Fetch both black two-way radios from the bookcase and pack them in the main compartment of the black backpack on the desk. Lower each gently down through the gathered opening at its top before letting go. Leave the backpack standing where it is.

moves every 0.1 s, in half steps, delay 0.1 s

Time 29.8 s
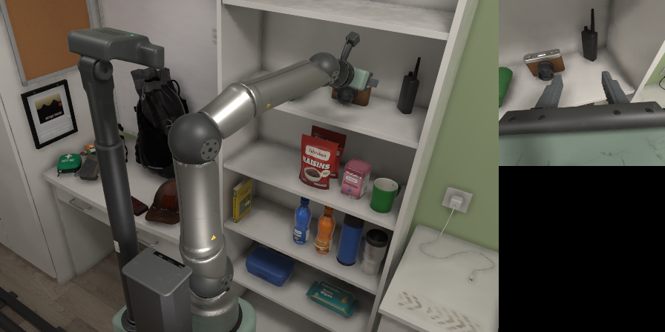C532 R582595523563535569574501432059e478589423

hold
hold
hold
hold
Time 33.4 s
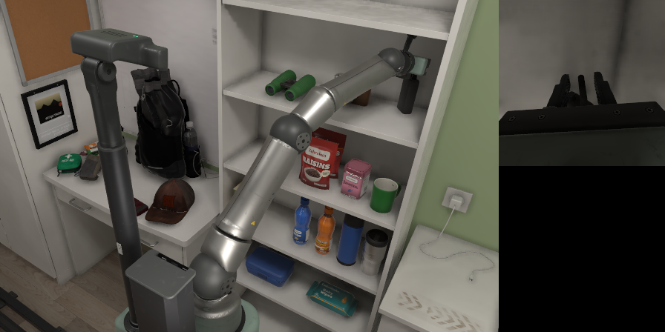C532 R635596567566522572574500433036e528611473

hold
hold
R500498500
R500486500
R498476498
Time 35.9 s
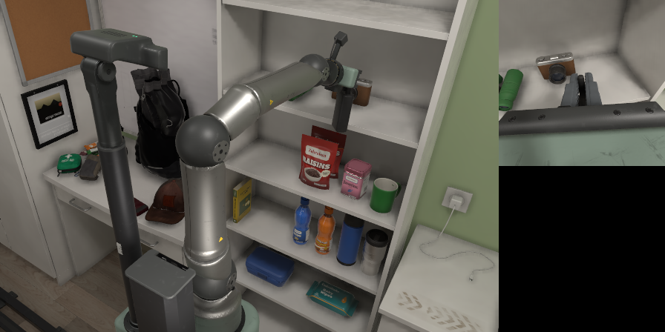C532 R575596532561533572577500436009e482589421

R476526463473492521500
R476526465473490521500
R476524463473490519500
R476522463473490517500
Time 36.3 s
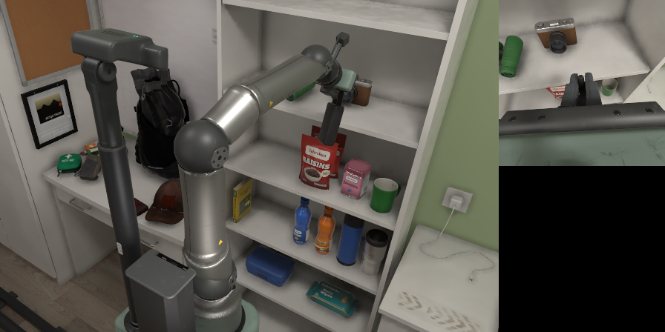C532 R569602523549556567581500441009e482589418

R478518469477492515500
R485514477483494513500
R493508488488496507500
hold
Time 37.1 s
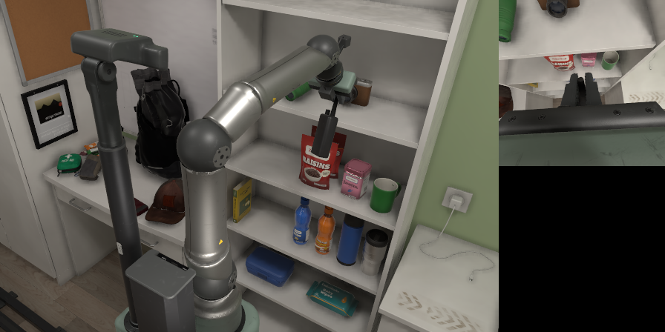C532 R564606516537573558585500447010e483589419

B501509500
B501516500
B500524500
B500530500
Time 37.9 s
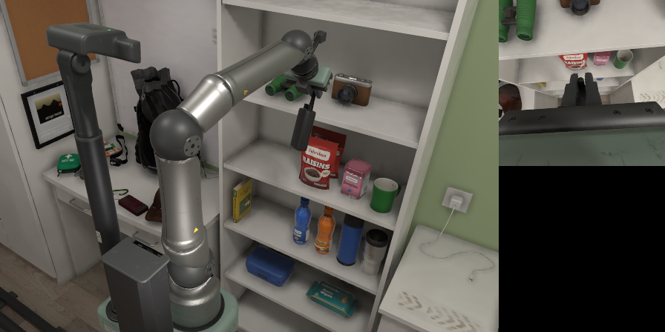C532 R548606526536573558585500447009e467589429

B501557499
B501561499
B500563499
B501566499
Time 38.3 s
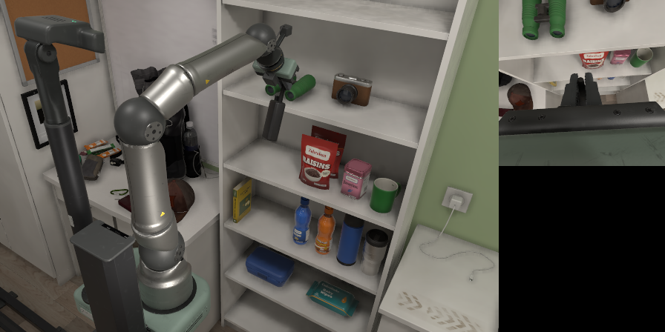C532 R527607540536573558585500447009e445589443

B501569500
B500571500
B501571499
B501571499
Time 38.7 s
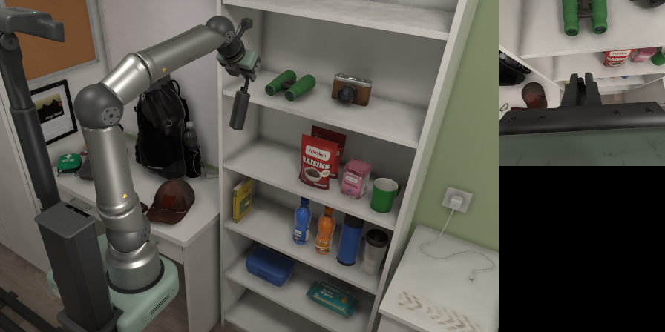C532 R501606555536573558585500447009e420589459

B500570499
B501569499
B501568499
B500565500
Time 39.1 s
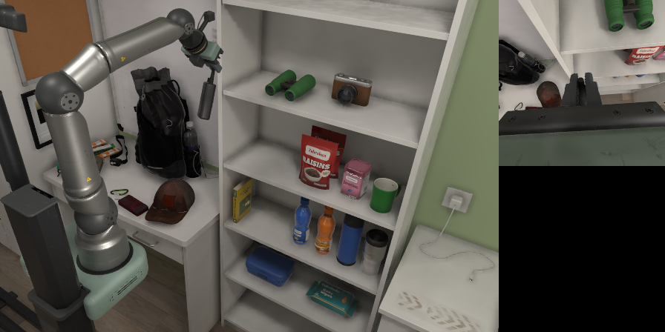C532 R475606572537573558584500446009e393589476

B500562500
B500559499
B501555499
B501549500
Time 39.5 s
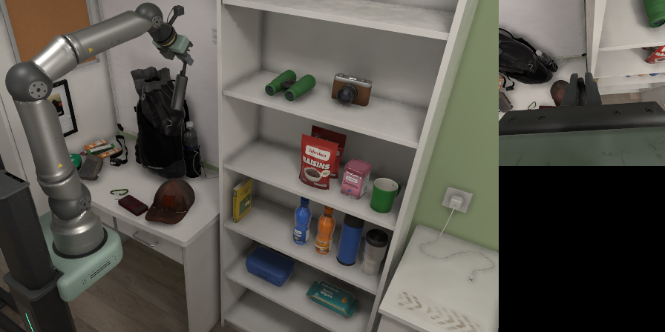C532 R452606587537573558584500446009e369589490

B500544500
B500539499
B500533499
B500527500
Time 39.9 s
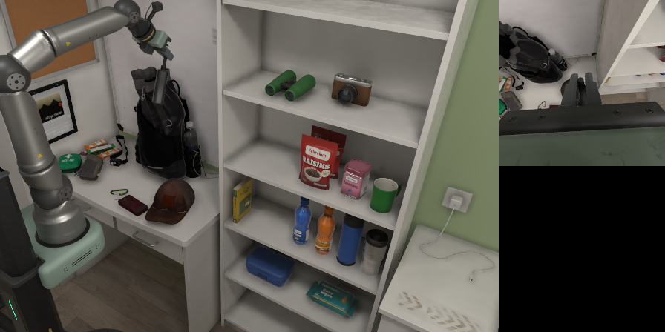C532 R435606597537573558584500446009e353589501

B500520500
B500513500
B500507500
hold
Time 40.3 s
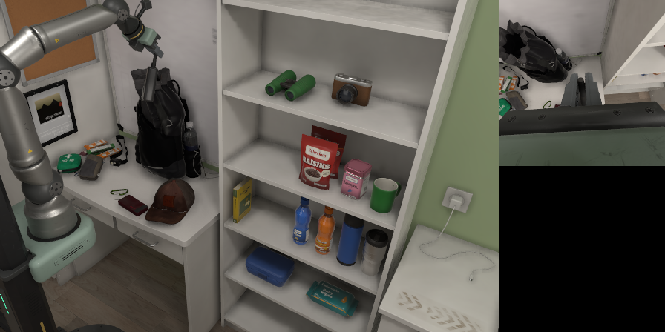C532 R427606602537573558584500446009e345589506

hold
R500498502
R495498518502498498500
R488498541506496496500
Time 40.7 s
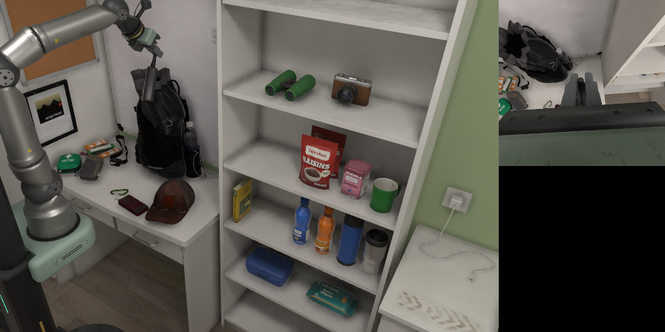C532 R427606603537573558584500446009e344589507

R482498567510492493500
R475494589514488493500
R472494604516488493500
R470494608516488491500
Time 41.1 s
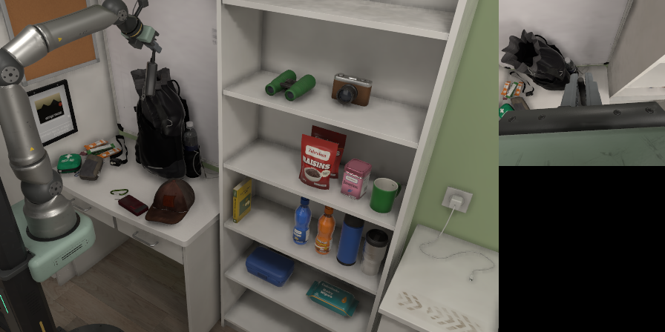C532 R423606617536567565587500451009e346589511

R470494606516488491500
R470494606518486491500
R470494608518486493500
R470492608518488493500
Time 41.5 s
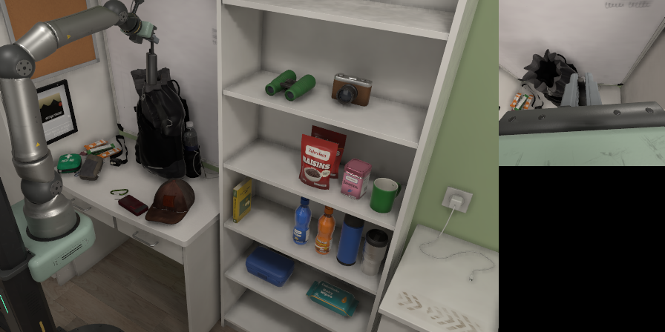C532 R416605640533556576592500460009e349588521

R470492606518488493500
R469494602516488495500
R471498596512492495500
R473500592508494496500
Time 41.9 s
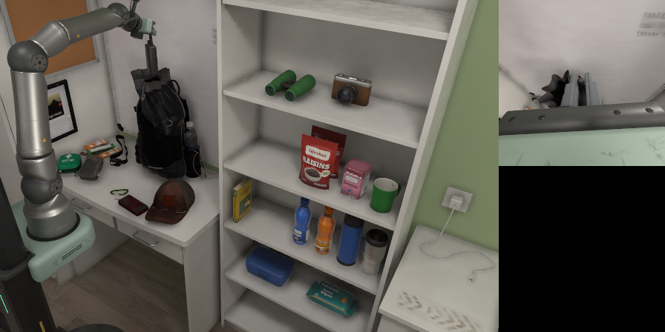C532 R409604664528545585595501468009e352590534

R476502583
R478504579
R478510575502500500500
R480518567
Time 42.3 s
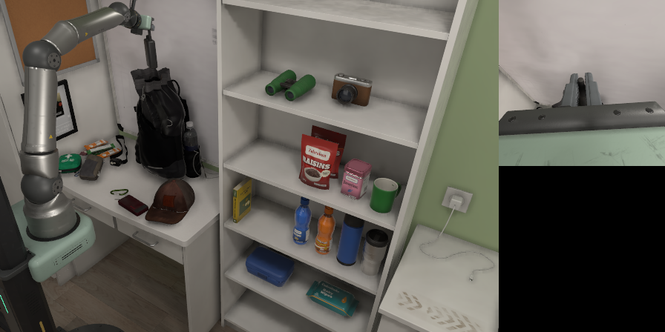C532 R404604683527542587596500471009e354594550

R488534543
R495548518
R498554504
R500558500
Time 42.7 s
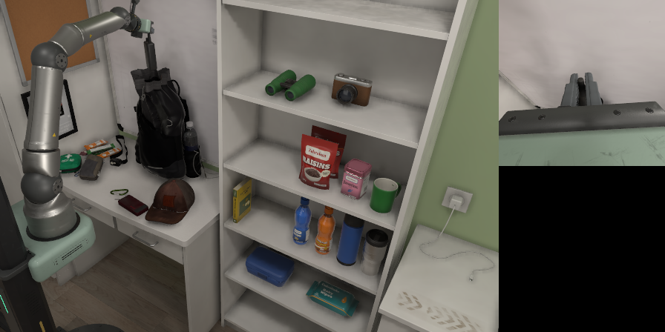C532 R401612693527541587596500471009e354598558

R500562500496500502500
R500564498492500502500
R500568500484500505500
R502568502474500509500
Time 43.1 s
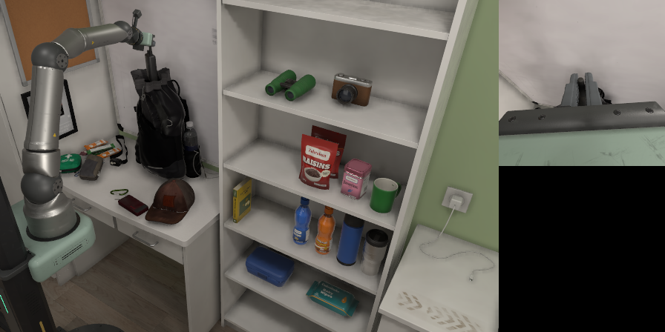C532 R401626693526544586596500471009e354598558

R502570502468500510500
R502568502466500510500
R502566502466500510500
R504564502466500510500
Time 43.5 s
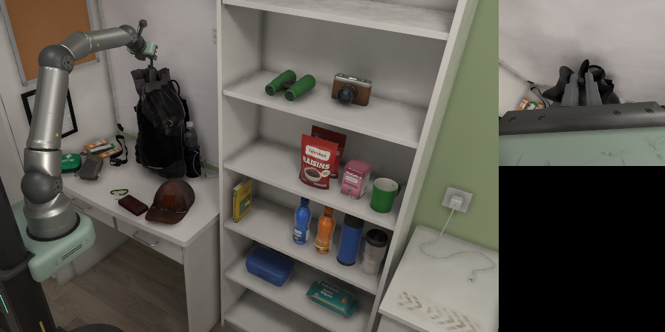C532 R401641694522564574596500471009e356602566

R502566500468500510500
R502568500466500510500
R502570504468500510500
R504572506470500510500
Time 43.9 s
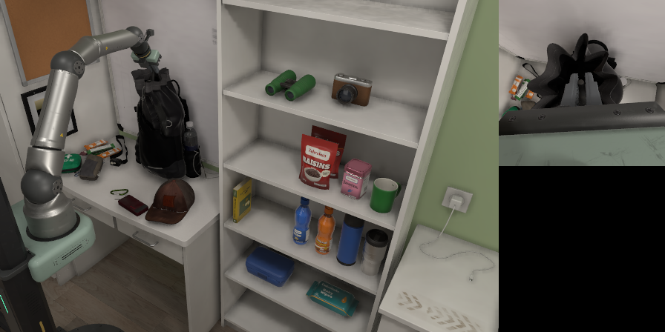C532 R402656694517582555596500471010e359611577

R504572506474500509500
R504570508480500507500
R502570506486500505500
R500568502488500503500
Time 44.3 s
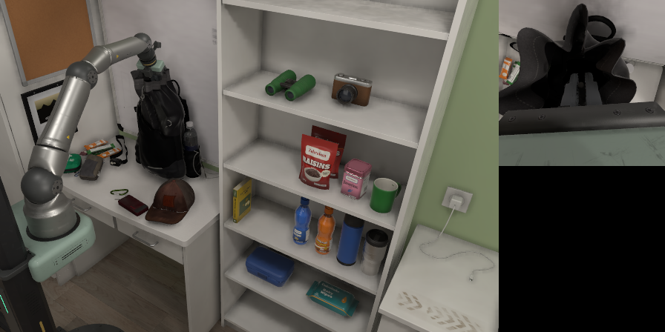C532 R403672696512592539596500471010e364623589

R500568500492500502500e497524520
R498568500494500502500
R498568500494500502500
R498568500494500502500
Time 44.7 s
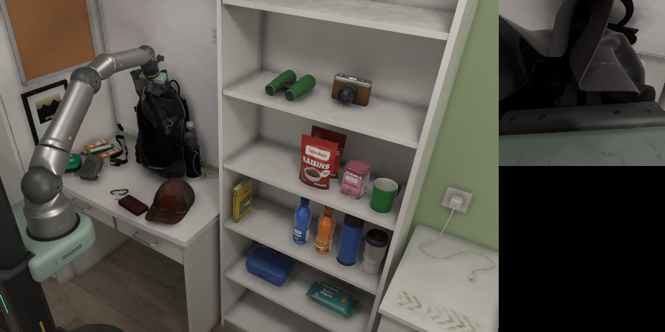C532 R403688696510594532596500471009e364629593

R498572500494500502500
R496572500
R496574500496500502500
R496574500494500502500
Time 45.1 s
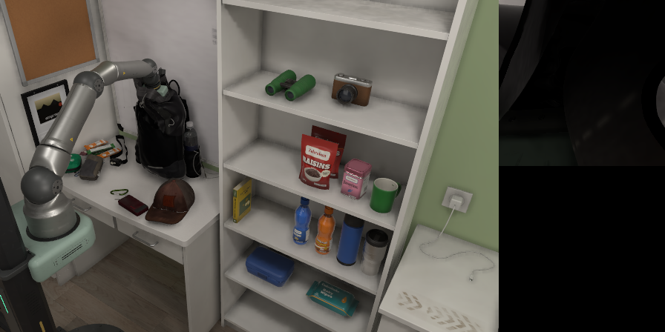C532 R402703696509595529596500471010e364633596

R498576502494500502500
R496576502
R496572500496500500500
R496570500496500500500
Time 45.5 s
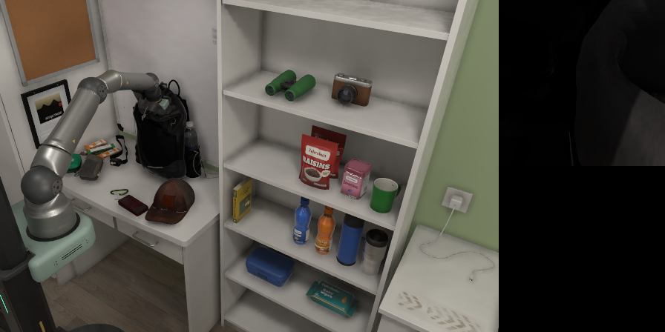C532 R402720697508596526596500471009e365641600

R498564500496500502500
R500554500
R500542500
R498534500
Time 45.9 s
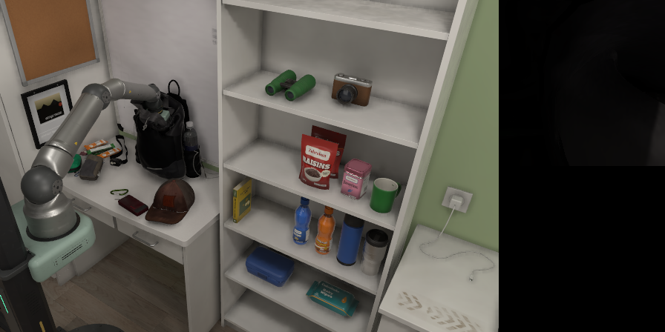C532 R401734697507597523596500471009e366648603

R498520500
R500508500
hold
hold
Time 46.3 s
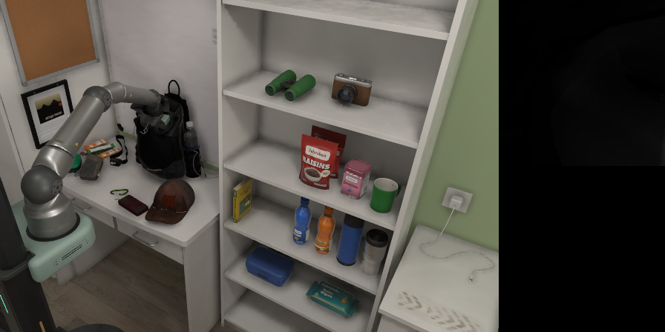C532 R401738697507597523596500471009e367650604

R498502500500500500508
R498502500500500500520
R500502500
R500500500
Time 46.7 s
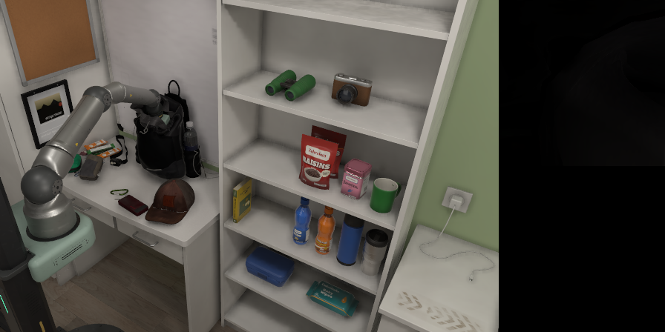C532 R401738697507597523596500471029e366650604

R500484500
R500464500
R502442500
R502426500502500498500
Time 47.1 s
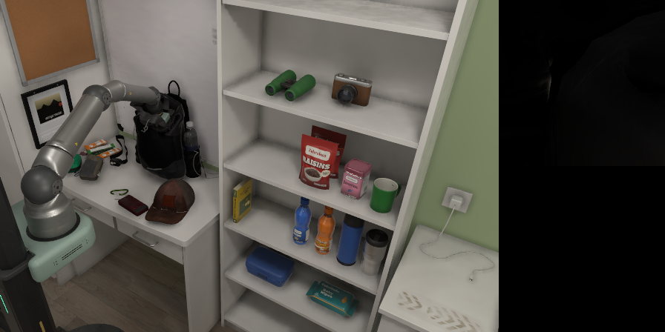C532 R401734697507597523596500471029e366648603

R502416500504500498500
R502412500504500498500
R504412500506500498500
R504412500506500498500
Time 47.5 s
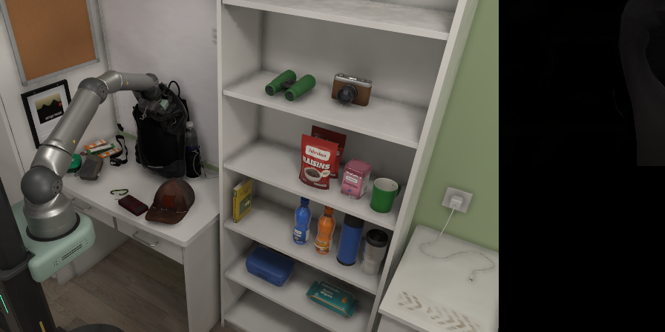C532 R401716697508596526596500471029e365639599

R504412500506500498500
R504412500506500500500
R504414500506500500500
R502414500506500498500
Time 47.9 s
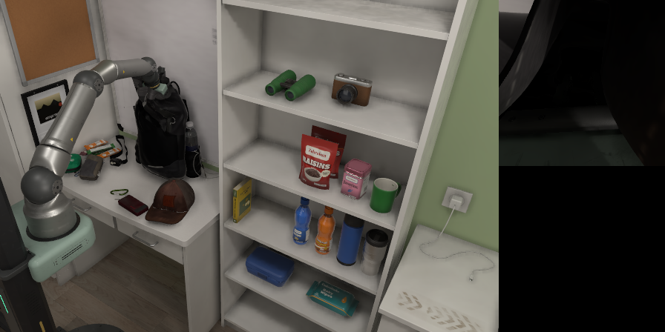C532 R402697696509595530596500471029e365631595

R502412498508500498500
R500408496508500498500
R499406490508500498500
R497406488510500497500
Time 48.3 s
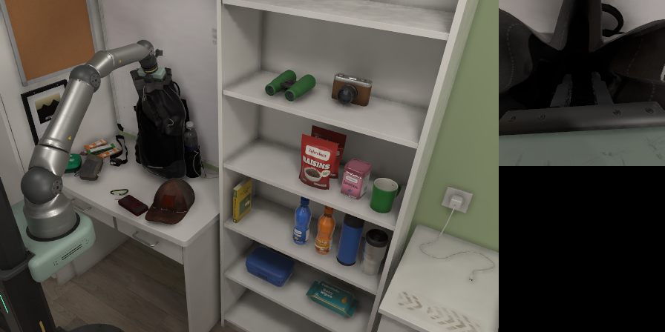C532 R402677696511593535596500471029e364626590

R495404482512500495500
R493402478514500495500e478452459
R490404470514500495500
R486410461514500495507
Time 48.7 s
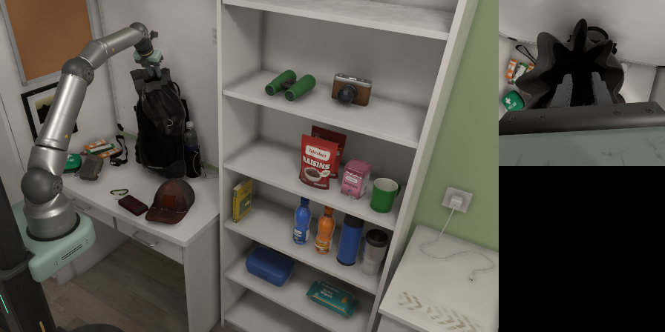C532 R402656692514589544596500471029e361616583

R483428441516500495500
R476444423516500495521
R471456411512500497500
R471464407508500498536
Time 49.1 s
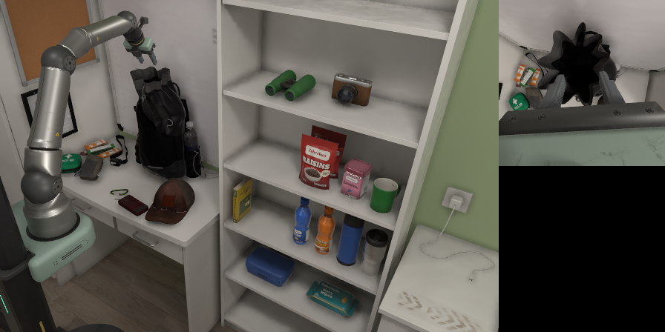C532 R398639680517583554596500471057e355601564

R473470409506500498500
R473476415504500500522
R481484437502500500500
R488490459
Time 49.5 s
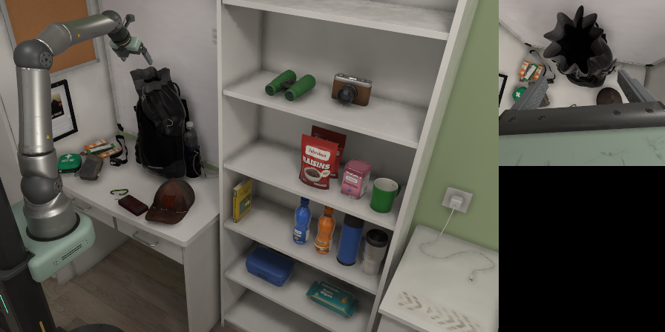C532 R392632660518579559596500471110e350591541

R493494480
hold
hold
hold
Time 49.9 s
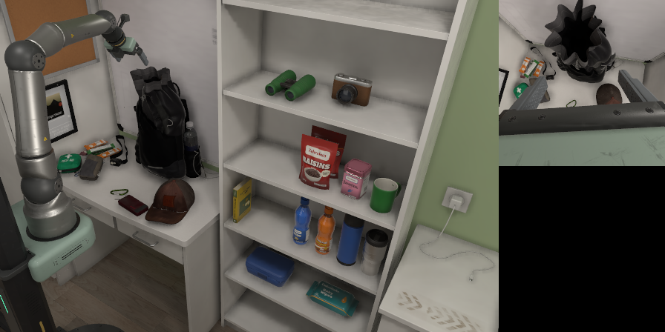C532 R390631654518579559596500471110e349590534

hold
hold
hold
hold
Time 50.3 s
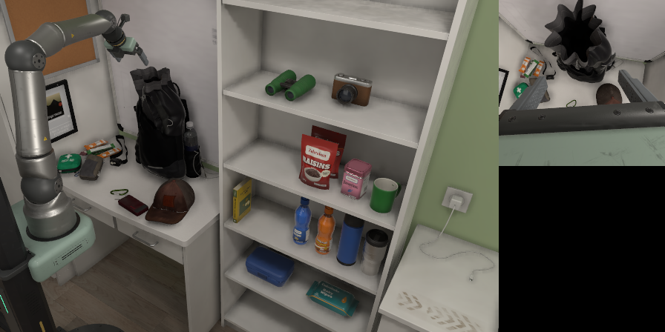C532 R390631654518579559596500471110e349590534

hold
hold
hold
hold
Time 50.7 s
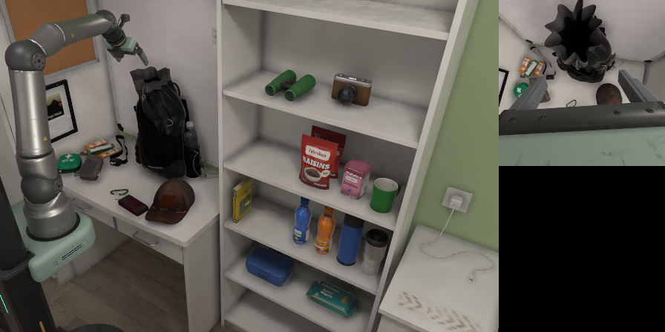C532 R390631654518579559596500471110e349590534

done
